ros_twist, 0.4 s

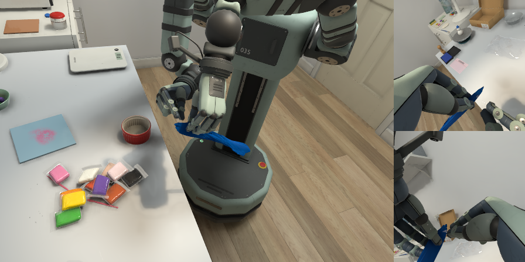R 560 -74 247, 76 64 -6, 63 -72 29, 0, tips 12 34 106, 14 45 106, 6 38 53, -8 36 47. L 581 -32 246, 14 -26 -96, -80 -59 4, 0, tips 14 -29 106, 18 -38 104, 6 -39 104, -11 -39 102. Camera 950 95 623, -68 -21 -70, -40 91 11

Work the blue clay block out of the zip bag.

right_twist: {linear: {x: 0.001, y: -0.001, z: 0.000}, angular: {x: 0.00, y: 0.00, z: 0.00}}
right_gripper: {position: 0.000}
right_thumb: {thumb_x: 0.000, thumb_y: 0.001, thumb_z: -0.002}
right_index: {index_x: 0.000, index_y: 0.000, index_z: 0.000}
right_middle: {middle_x: 0.000, middle_y: 0.000, middle_z: 0.000}
right_ring: {ring_x: 0.000, ring_y: 0.000, ring_z: 0.000}
left_twist: {linear: {x: 0.000, y: 0.000, z: 0.000}, angular: {x: 0.00, y: 0.00, z: 0.00}}
left_gripper: {position: 0.000}
left_thumb: {thumb_x: 0.000, thumb_y: 0.000, thumb_z: 0.000}
left_index: {index_x: 0.000, index_y: 0.000, index_z: 0.000}
left_middle: {middle_x: 0.000, middle_y: 0.000, middle_z: 0.000}
left_ring: {ring_x: 0.000, ring_y: 0.000, ring_z: 0.000}
